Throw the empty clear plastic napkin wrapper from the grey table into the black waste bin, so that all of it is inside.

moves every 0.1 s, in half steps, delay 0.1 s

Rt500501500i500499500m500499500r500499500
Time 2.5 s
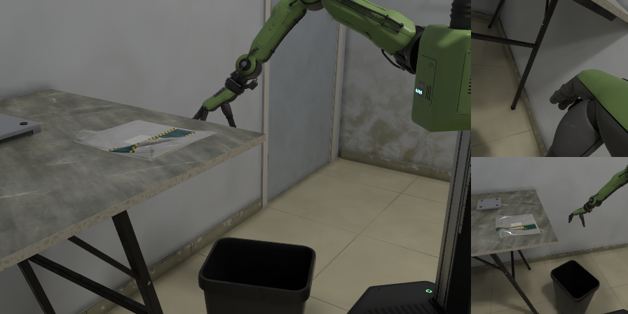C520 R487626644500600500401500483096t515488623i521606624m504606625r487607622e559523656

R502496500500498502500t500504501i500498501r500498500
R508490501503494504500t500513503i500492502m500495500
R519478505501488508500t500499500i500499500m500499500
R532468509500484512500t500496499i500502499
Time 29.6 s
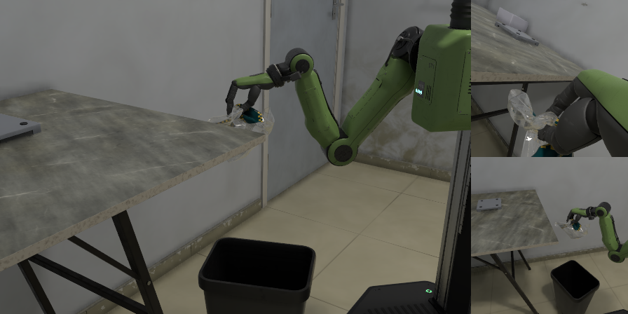C520 R502605599462591484408463511000t519546622i521559627m504543622r488547621e584633619

R516610501482512491500
R514610502483510493500
R514612502483510495500
R514612502483510495500
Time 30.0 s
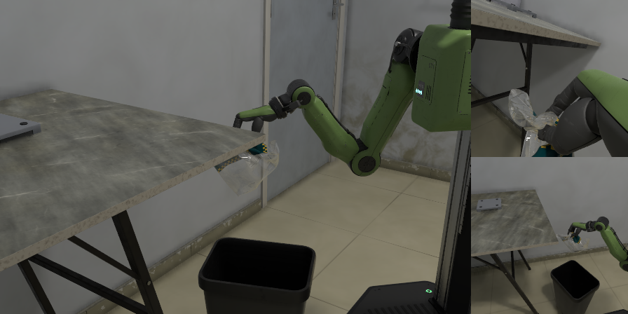C520 R505628599465590475407470522000t519546622i521559627m504543622r488547621e601640622

R514612500483510495500
R514612500483510497500
R514612500483508497500
R514612500485508496500
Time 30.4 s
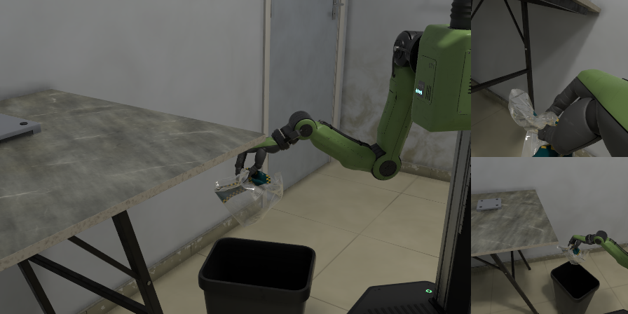C520 R508651599466588466408477531000t519546622i521559627m504543622r488547621e616643624

R512612498485508496500
R512612498486508498500
R510612500486508498500
R510612500488508498500
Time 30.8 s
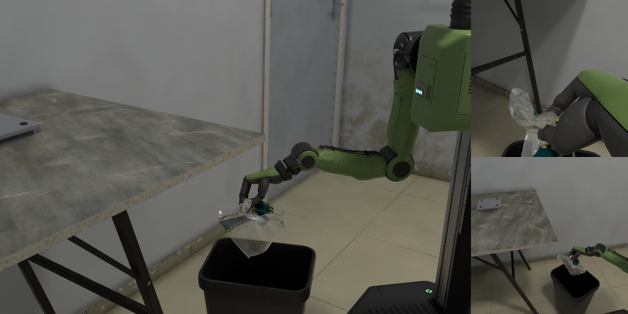C520 R511675598466585459409483539000t519546622i521559627m504543621r488547621e622644624

R508612501488506500500
R508612501490506500500
R506612501490506500500
R504610501492506499500
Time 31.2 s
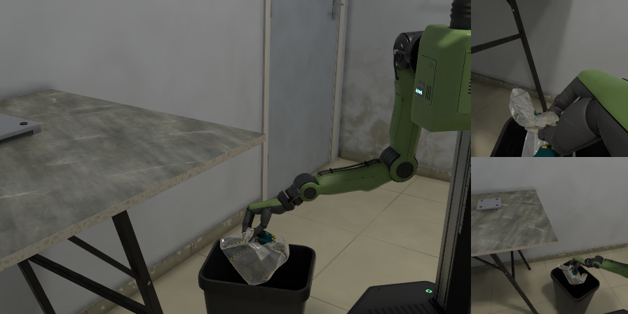C520 R513698598465581454411487544000t519546622i521559627m504543621r488547621e621644622

R504608501492504499500
R504594501494504501500
R502576502
R501554504
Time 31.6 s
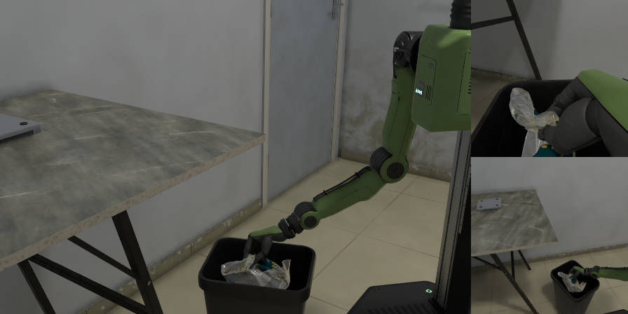C520 R514718597463578450413489548000t519546622i521559627m504543621r488547621e611643619

R501540504500502498500
R502526502
R500516502
R500508502
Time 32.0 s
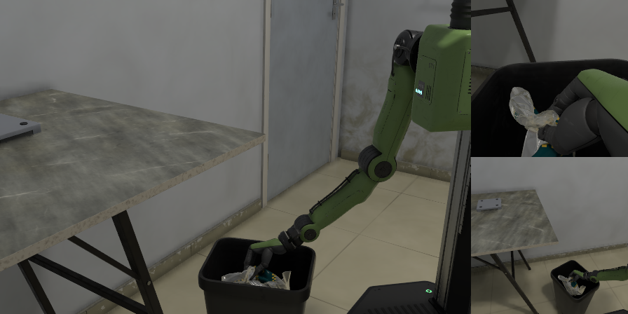C520 R514726597463578450413490548000t519546622i521559627m504543621r488547621e604641617

hold
hold
hold
R500500500t501530482i498473488m501499499r499504502
Rt497501499i500498499m499518505r497521504
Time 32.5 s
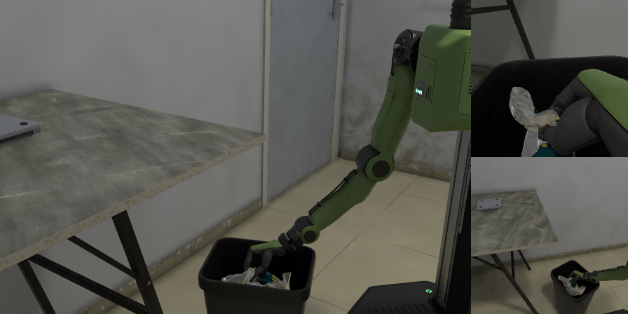C520 R514727598463579450413490548000t519546622i521559627m504543622r487548622e604641617

Rt496462505i500529501m498544506r497543502
Rt496448503i499534500m499550503r501541499
Rt498453500i499534498m502534499r502524497
Rt499478497i500517497m502517497r503513497
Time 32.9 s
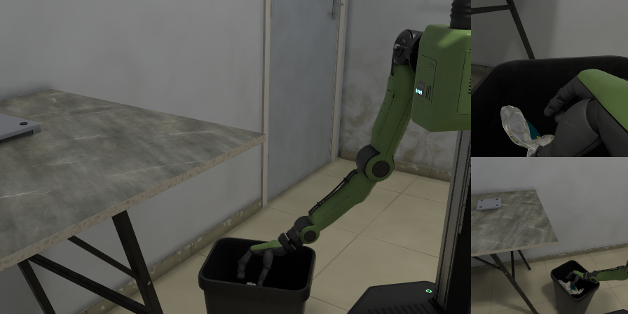C520 R514727598463579450413490548077t515500626i521592627m503593627r486593623e604641617

Rt500494498m501506499
hold
hold
hold
